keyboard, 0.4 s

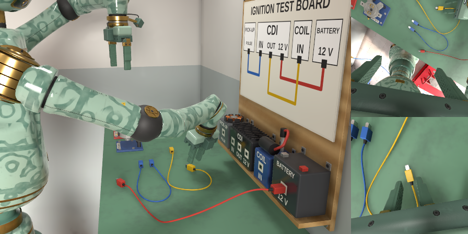R 63 438 1051, -24 92 30, 78 -1 63, 28. L -182 115 1074, 0 100 0, 51 0 -86, 110. Base. Camera 1291, 0 26 96, 100 1 0

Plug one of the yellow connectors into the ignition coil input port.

R> a7 f28 w11 k5 q3 l3
